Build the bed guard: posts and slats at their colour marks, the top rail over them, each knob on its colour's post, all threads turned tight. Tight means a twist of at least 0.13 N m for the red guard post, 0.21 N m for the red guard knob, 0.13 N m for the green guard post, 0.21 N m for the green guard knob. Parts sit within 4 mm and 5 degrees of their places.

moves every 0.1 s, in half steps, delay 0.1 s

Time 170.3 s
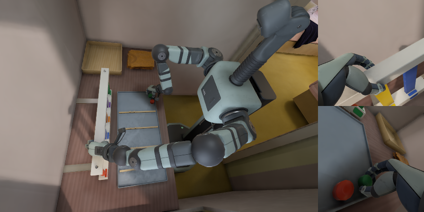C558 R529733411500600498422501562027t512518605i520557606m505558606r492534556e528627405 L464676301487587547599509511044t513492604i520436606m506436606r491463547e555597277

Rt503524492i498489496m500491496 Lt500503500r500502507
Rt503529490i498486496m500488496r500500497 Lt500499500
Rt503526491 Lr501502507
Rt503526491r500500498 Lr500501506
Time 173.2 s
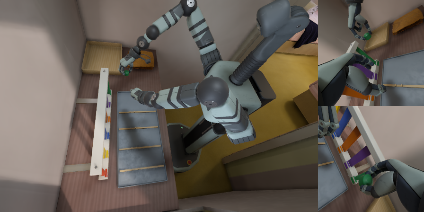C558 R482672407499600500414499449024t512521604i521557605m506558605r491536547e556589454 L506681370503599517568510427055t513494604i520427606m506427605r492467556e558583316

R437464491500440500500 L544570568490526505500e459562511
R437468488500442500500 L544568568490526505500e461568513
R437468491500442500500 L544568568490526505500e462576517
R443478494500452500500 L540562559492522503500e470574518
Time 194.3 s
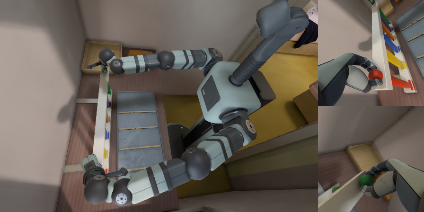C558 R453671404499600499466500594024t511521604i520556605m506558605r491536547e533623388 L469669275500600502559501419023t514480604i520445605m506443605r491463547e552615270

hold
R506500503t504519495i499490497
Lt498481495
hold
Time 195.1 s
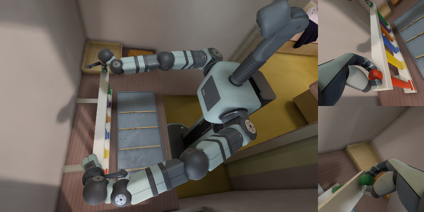C558 R453670404499600499468500595024t512521604i520556605m506558605r491536547e533623388 L469669275500600502557502418023t512480604i520445605m506443605r491463547e551616270

Rt504524492i498487496m499488495 Lt501476492i498513496m499512496
Rt504525491e501492499 Lt501475491m499512495
R506500503e503482497 Lt501474491i498514495
Rt503518495i498491497m499491497e503482497 Lt501482495i498510497m500509497
R506500503500498500500t500505499i499497499m500497499 L504500498499498501500t500495499i499503499m500503499
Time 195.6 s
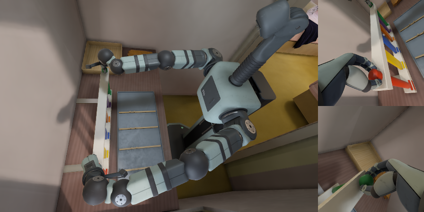C558 R453671404499600499468500595023t513521604i521556605m506557605r491536547e533621388 L469669275500600502557502418023t512479604i520445605m505443605r491463547e551616270

Rt500499500i500501500m501500500 L504500496497496500500t500501500i500499500m500499500
R506500503500496500500m501501500
R506500503500496500500t500499500m500501500 L504498498500496500500t500501500i500500499
R506498503500496500500i500501500m500501500 L506498500500496500500t499501500i499500500m500500499
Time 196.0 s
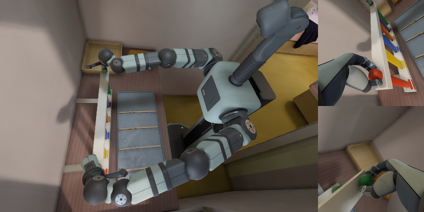C558 R453671404500600499466500594027t513519604i521558605m506558605r491536547e534618387 L469669275500600501558501419027t513481604i520443606m506441605r491463547e551615270

R507498504500492500500t499497500i500503500m500503500 L506496500500490500500t499504500i499498500m500497500
R509500508500474500500t499493500i500509500m500508500r500499503 L504496501500472500500t499507500i499492500m500493500r500501503
R507498510500452500500t499493500i499508500r500499504 L506496503499448501500t500506500i499490499m500492500r500501504
R507496507500426500500t500496500i499505500m499504500r500499504 L506496505497422500500i500491499m500496500r500501504
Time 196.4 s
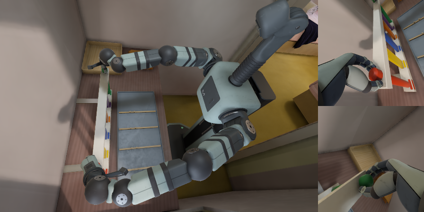C558 R453671404500600500458500591033t513516605i521561605m506562605r492536548e534612389 L468669274500600502566501425033t512484604i520439606m506438605r491464548e553610270

R504496504500408500500t500499500r500499504 L507496504499404499500i500498500r500501504
R504498501500398500500r500499504 L506496503500392500500r500501504e511430559
R503500500500392500500r500499504 L503500503499386501500i500503500
R501502499497386500500 L500500500499382501500r500501502
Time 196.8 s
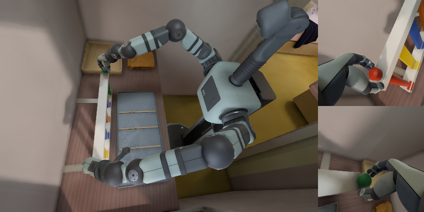C558 R454669404500600500413500550042t512512604i520566605m505566605r492535553e539592407 L469669275501600501598500480042t512488604i520432605m506433605r492465553e559592277

R499502501499386499500 L500500500500382500500
R500502503500386500500 L499498501500380500500
R502502504500388500500 L500500503499382499500
R503502503500396500500 L503502503500390500500
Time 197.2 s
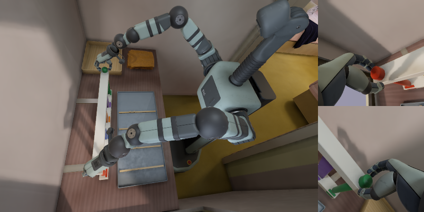C558 R453669403500600500402499481042t512512604i520566605m505566605r492534555e541590426 L469669274500600501585500552042t512488604i520434605m506433605r492466555e554589295

R503504503500406500500 L504504501500400500500e445606583
R504502498501416499500 L504504498503410500500e450624571
R504500498501426499500 L503500503501424501500
R506500497500438500500 L503498506500438500500
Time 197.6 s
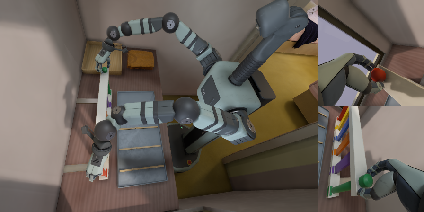C558 R453669404499600499445499417042t512512604i520566605m505566605r492534555e536604432 L469670274500600501517499599042t512488604i520434605m506433605r492466555e544607311

R507500501500466500500 L506500505500464500500
R508500500500488500500 L510500501
L513496498500498500500
hold
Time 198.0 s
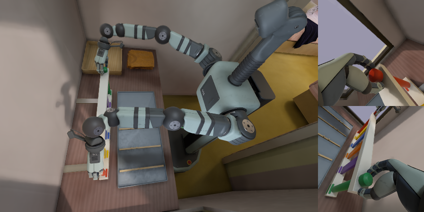C558 R453670404500600499471499404042t512512604i520566605m505566605r492534555e531618431 L468670275500600501488499599042t512488604i520434605m506434605r492466555e540624312

hold
hold
hold
R508498494
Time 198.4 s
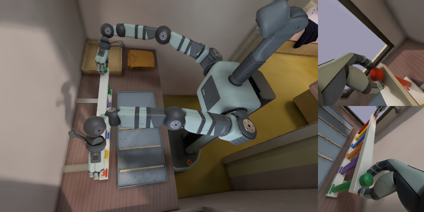C558 R453670405500600499471499404042t512512604i520566605m505566605r492534555e531618431 L469670275500600501488499599042t512488604i520434605m506434605r492466555e540624312

R510498493 L507498495
R511498494
hold
hold
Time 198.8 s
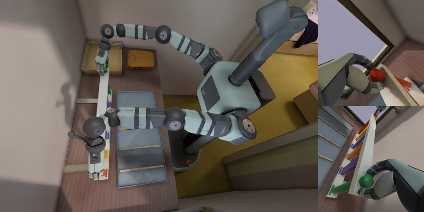C558 R454670404500600499471499404042t512512604i520566605m505566605r492534555e531617431 L469670275500600501488499599042t512488604i520434605m506434605r492466555e540624311

hold
Rt500503500i500497500m500497500 Lt500497500i500503500m500503500
Rt500505500i500495500m500495500 Lt500495500i500504500m500505500
Ri500495500 L507500501t500495500i500504500
R506496497t500505500i500495500m500495500 Lt500495500i500504500m500505500
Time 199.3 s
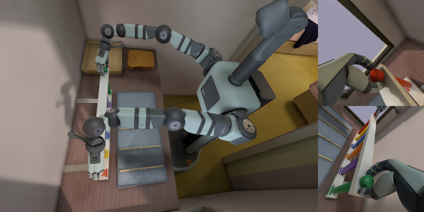C558 R454670404500600499471499404037t512514605i520564605m505564605r492534555e531617431 L469670275500600501488499599037t512486604i520436605m506436605r492466555e540624311

Rt500504500i500495500m500495500 Lt500496500i500504500m500505500
Rt500504500i500495500m500495500 L507498498t500496500m500505500
Rt500499500i500495500m500495500 Lt500501500i500503500m500505500
Ri500495500m501500500 Li500504500m499500500
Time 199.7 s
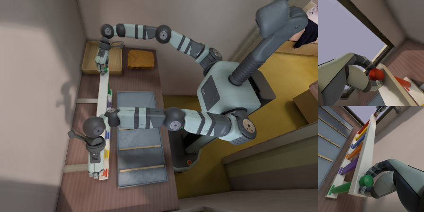C558 R453670404500600499471499404028t512518605i520558605m505558605r492534555e531617431 L469670275500600501488499599028t512482605i520441605m506442605r492466555e540624312

Rt500506499i500498499m500499499 Lm500499500
Rt501515497i499497499m500496498r500500498 Lt500496499i500499500m500502499
Rt502521495i499494498m499492497 Lt501487497i500502499m500506498r500500499
Rt501516496i499495498m500494498r500500497 Lt502480495i499506498m500509497r500500497
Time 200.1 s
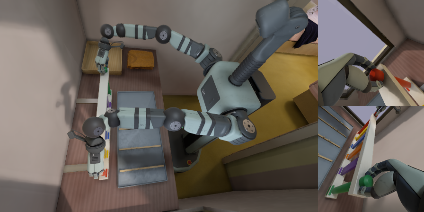C558 R453670403500600499471499404026t512518605i520556605m505557605r492534555e531617431 L469670275500600501488499599029t512484605i520442605m505442605r492466555e540624311

Ri499493498m500493498 Lt502479495i499509498m499510497
Rr500500498 Lt502481495i499509498
Rr500500498 L507498498r500500498
Lm500510496r500500498
Rr500500498 Lr500500498
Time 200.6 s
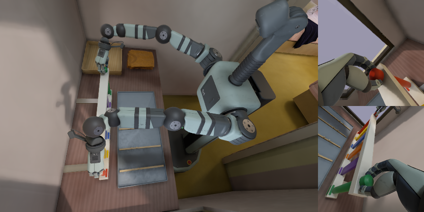C558 R453670404500600499471499404025t513519604i520556605m505557605r492534551e531617431 L469670275500600501488499599025t512480604i520443605m505444605r492466551e540624312

hold
R506496497500512500500r500501498 L504498498501512501500r500499498
R506496497500534500500 L506498497501534501500
R507498495500554500500 L507498495500552500500e516416501
R506498497500564500500r500501498 L510498495499564499500r500499498e524392474
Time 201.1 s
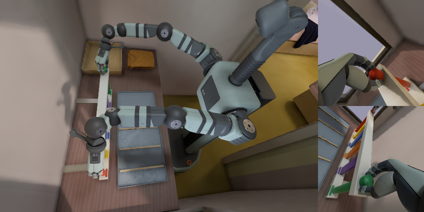C558 R453670403500600499461499408025t512519604i520556605m505557605r492535549e533611432 L469670275500600502498498600024t513480604i520443605m505444605r492465549e541620313

R506496497500568500500 L508498497500568500500t500486497i499505499m500506498e532400445
R506496497501572501500 L506498497500572500500t498486497e536420429
R506498497501588501500 L504498498500588500500t498484496i499507498m500507498r500499499
R504498498500608500500t503516496m500492497 L504498498500606500500t498482495i499509498m500508497
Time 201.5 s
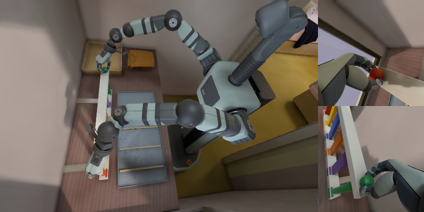C558 R454670403500600499422499437024t511519604i520555605m505557605r492536547e539595429 L469669275500600501545499589025t515481604i520443605m505444605r492464547e547598303

R504498498500620500500t503518496i499492498m499491497 L507498498501618501500t499481494m500509496
R504498498501620499500t503520494i499491497m499490496 L504500498503620500500m500510496
R503498500501622499500 L501500499503622500500e526520407
R501500501500620500500 L501500499500620500500
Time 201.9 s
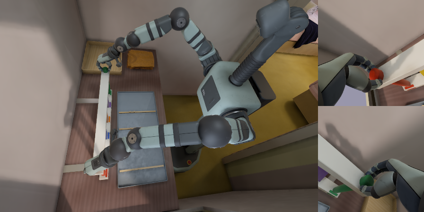C558 R454670403500600499401500512024t512520604i520556605m505557605r492536547e542588415 L469669275500600501596500529024t513480604i520443605m505444605r491464547e558588284

R501500501501610501500 L504498498499608501500
R504500504500594500500t502513497i499493499m500492498e472596403 L506498500500594500500
R506500505500586500500e477616413 L504498501500586500500
R506498505500576500500t502515496i499492498m500491497e476628437 L504498501499576499500t499482495i499509497
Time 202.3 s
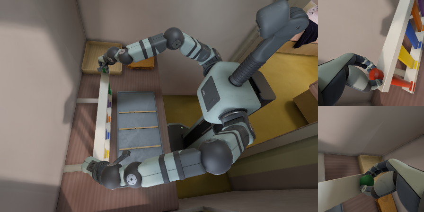C558 R454671403500600499438500579024t512520604i520556605m505557605r492536547e537600395 L468669275499600501589501453024t513480604i520443605m505444605r491464547e558597272

R506498500500564500500t501516496i499493498m500492497e475628474 L506498500499566499500t498483495
R508500500500540500500t500514496i499494498m500493497 L507498501499540499500t498482495
R511498500t501514497
Rt502515496i499493498m500491497 L511498500500502500500
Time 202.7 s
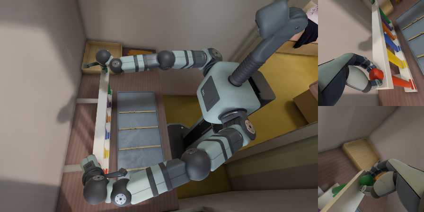C558 R453671404500600500479500598024t512520604i520556605m505557605r492536547e533622387 L468669275500600501559501419024t513480604i520443605m505444605r491464547e552614270

Rt502517495i498491497m500490496
Rt502518495i498490497m499489496
hold
L507498501500500500500
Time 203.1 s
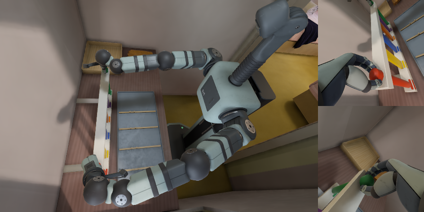C558 R454671403500600500480500598024t512521604i520556605m506558605r492536547e533622387 L469669275499600501558501418024t512480604i520443605m505443605r491464547e552614270

L507498501
hold
hold
Rt502512497i499493498m500492497 L506498500499498499500t500488498i499506499m500507498
R508498500500496500500t500503500i500498500m500498500 L506498500499496499500t500497500i500501500m500502500
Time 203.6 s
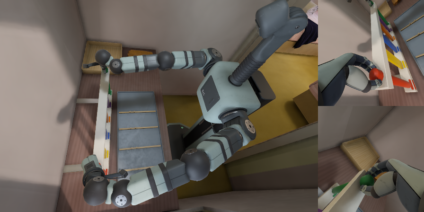C558 R454671403500600500480500598024t512521604i520556605m505558605r492536547e533622387 L469669275499600502558502418024t512480604i520443605m505443605r491464547e552614270

R508498500500494500500t500499500i500501500m500501500 L506498500499494499500t500501500i500499500m500499500
R510498501499494499500
R509498503t500499500 L506498500499496499500t500501499m500500499
R506498503497492500500t500499500i499500500m500500499 L504498501499492499500i500500499m500500499
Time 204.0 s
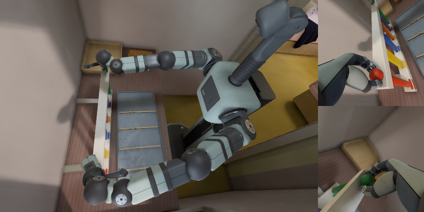C558 R454671403500600500478500597028t512520604i520559606m505561606r492536547e533621387 L469669274500600501560501420028t512481605i520441605m505441606r491464547e552613270

R506498505499472501500t500496500i499502500m500503500 L503498503500474500500t500504500i500497500m500497500
R507498507500452500500t500493500i499507500m500507500r500499503 L506498503500452500500t500506500i499493500m500493500r500501503
R509496505501432499500i500507499r500498505 L509496503500434500500i499493500m500493500r500502505
R506496505500420500500i501504500m500503500r500498506 L507496504500422500500i500497500m500496500r500502506
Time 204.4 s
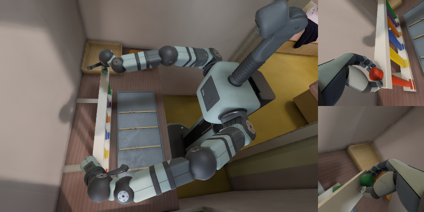C558 R454671403500600500460500592034t512516604i519562606m505564605r492536547e535611388 L468669274500600501574500432034t512484604i520437605m505438605r492464547e555605270

R504496504499410501500r500499505 L503496506500412500500r500501505
R501500501500398500500r500500504 L502498504497400500500r500501504
R501500499499388499500 L500500503497390500500
R503500500499382499500 L501498501499384501500
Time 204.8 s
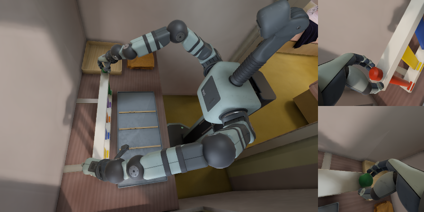C558 R454670403500600500413500549041t512513604i520566606m505567605r492534554e540591404 L469669275501600501599500489041t512487604i520434605m505434605r492466554e559591277

R503500503499382501500 L501498501500382500500
R502500504499382501500 L500498503500382500500
R499500504500384500500 L500500503500386500500
R499500504500400500500 L501502501500402500500
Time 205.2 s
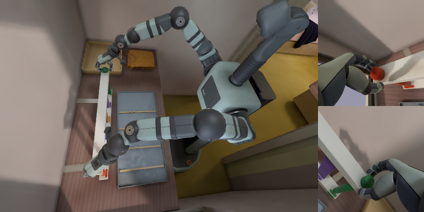C558 R454669402499600499405499468041t512513604i520566606m505567605r492534555e542589423 L469669274500600501575499567041t512487604i520434605m505434605r492467555e553591294

R503502503500416500500 L503504500500418500500e451598580
R504500498500426500500 L506502497500426500500e456616571
R507498498500432500500 L504498501501432501500
R506498500500440500500e467604500 L502498507501442501500e475620509
